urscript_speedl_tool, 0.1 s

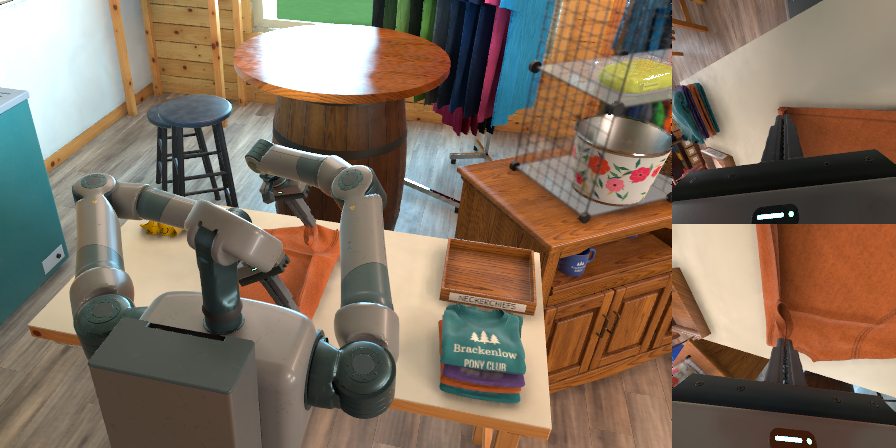R -52 943 1439, 45 87 19, -85 35 39, 3. L -82 1000 1128, 52 84 -16, -80 55 24, 3. Base. Camera 1045, 1 55 83, 100 -2 0

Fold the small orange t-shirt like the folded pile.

speedl(in_tool([0.034, 0.096, 0.056, 0.18, -0.14, 0.04]), a=5) # right
rq_move(250) # right
speedl(in_tool([0.000, 0.036, 0.007, 0.25, 0.03, -0.02]), a=5) # left
rq_move(251) # left
set_base([0.000, 0.000, 0.00])
